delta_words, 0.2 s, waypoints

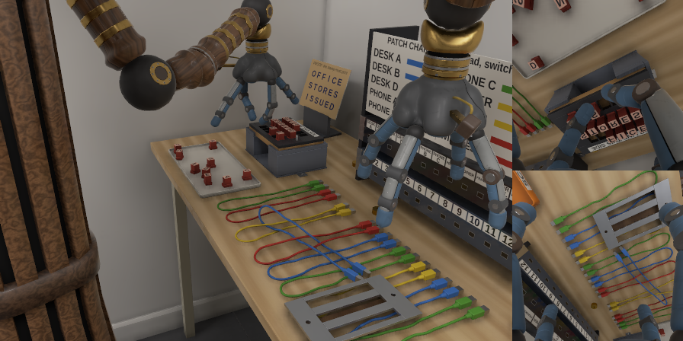R 259 333 647, 0 100 0, -69 0 73, 195, tips 0 -110 179, 109 0 179, 0 109 179, -109 0 179. L 4 414 1259, 1 100 0, -65 1 76, 21, tips 0 21 179, 146 0 158, 0 -20 179, -146 0 157. Camera 550, 0 42 91, 100 0 0

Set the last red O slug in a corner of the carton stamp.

R right 0 tipaway 0t500500500m500500500 L left 33 down 4 away 7 tipnear 1 ccw 22 tipleft 1 open 1t500500500i500500501m500500500r500500500
